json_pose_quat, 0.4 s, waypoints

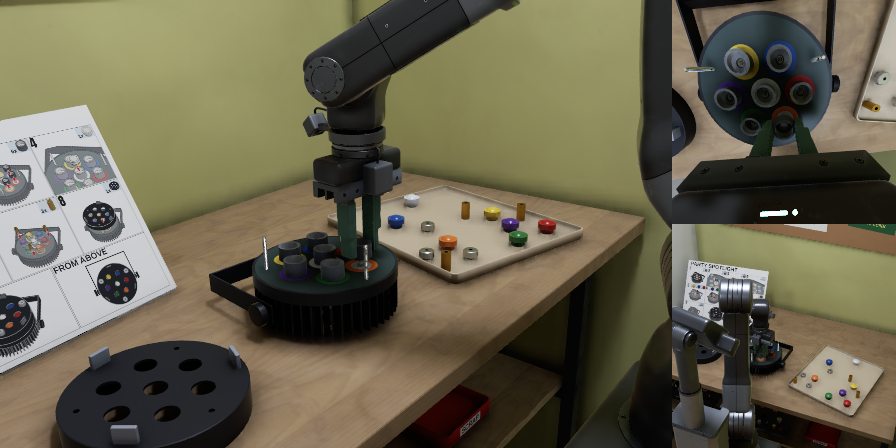R 462 83 101, 0 0 -100, -9 -100 0, 29. Base. Camera -49 677 414, 64 -69 -34, -74 -67 -4
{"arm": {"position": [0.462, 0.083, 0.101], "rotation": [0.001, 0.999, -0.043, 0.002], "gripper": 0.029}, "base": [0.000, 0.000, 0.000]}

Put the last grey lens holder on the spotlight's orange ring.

{"arm": {"position": [0.462, 0.081, 0.100], "gripper": 0.000}}
